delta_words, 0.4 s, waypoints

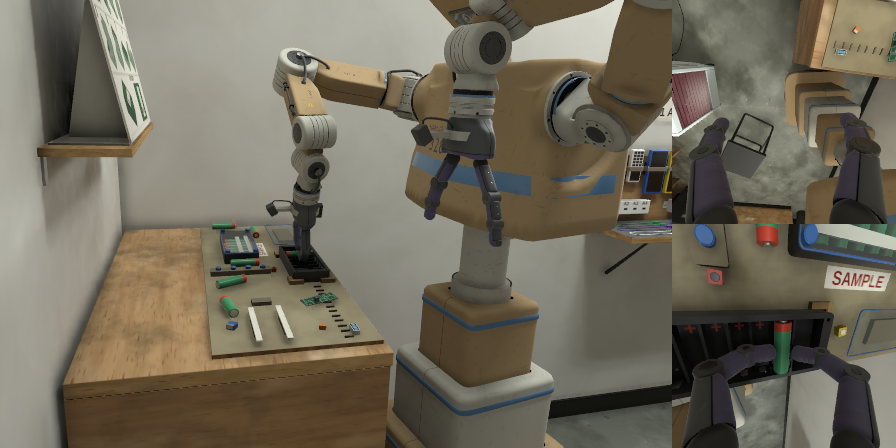R -71 383 1206, -10 95 30, -25 -31 92, 16, tips 0 -17 130, 0 16 131. L 184 180 739, 0 100 0, -42 0 91, 126, tips 0 75 146, 0 -74 147. Base. Camera 413, 1 25 97, 100 -4 0

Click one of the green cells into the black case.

R left 3 up 7 away 12 tipnear 6 tipright 3 open 1t500500500i500500500 L right 0 tipaway 0
